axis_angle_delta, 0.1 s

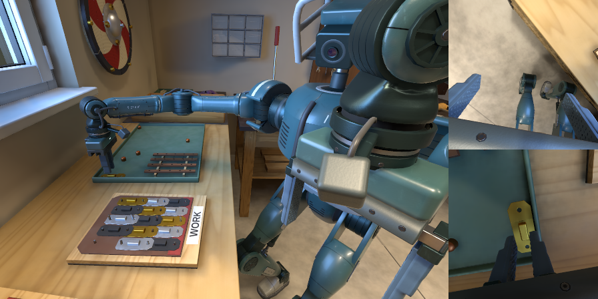R 557 -437 47, 0 1 -100, 52 86 1, 19. L 415 243 250, 0 0 -100, 0 -100 0, 110. Base. Camera 613 307 455, -52 -72 -46, -82 58 2

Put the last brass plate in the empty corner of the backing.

right position: -0.1 0.0 -0.1; rotation: -0.82 -0.08 -0.57 0.1
left position: 0.0 0.0 0.0
base: 0.0 0.0 0.0
